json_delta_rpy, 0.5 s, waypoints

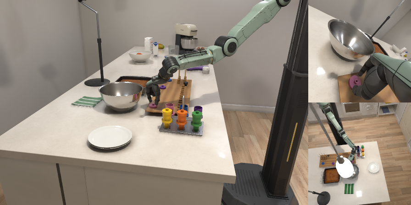R 724 291 70, -1 0 -100, 72 -70 0, 20, tips 19 29 148, 20 84 150, 8 52 89, -13 48 80. Base. Camera 496 1556 588, 16 -91 -38, -98 -17 0

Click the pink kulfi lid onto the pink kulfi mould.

{"arm": {"position": {"x": 0.3, "y": 0.4, "z": -9.3}, "rotation": {"roll": 0.1, "pitch": -0.1, "yaw": 0.0}, "thumb": {"thumb_x": 0.2, "thumb_y": 0.1, "thumb_z": 0.0}, "index": {"index_x": -0.4, "index_y": 0.1, "index_z": 0.0}, "middle": {"middle_x": -0.1, "middle_y": 0.0, "middle_z": 0.2}, "ring": {"ring_x": 0.0, "ring_y": 0.0, "ring_z": 0.1}}}
